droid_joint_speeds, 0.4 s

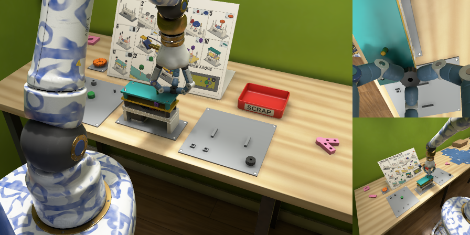R joints 5 21 -8 112 4 47 36, 471 -86 116, 1 0 -100, 63 -78 1, 20, tips 0 -19 132, 15 8 132, -15 9 132. Torso joints 503. Base. Camera -343 -363 694, 75 25 -62, 31 -95 -1

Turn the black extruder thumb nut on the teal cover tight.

[-0.36, 0.04, -0.43, -0.01, 0.21, 0.03, 1.91, 0.97, 0.000, 0.000, 0.000, 0.000, 0.000, 0.000, 0.000, 0.000, 0.000, 0.000, 0.000, 0.000, 0.000]
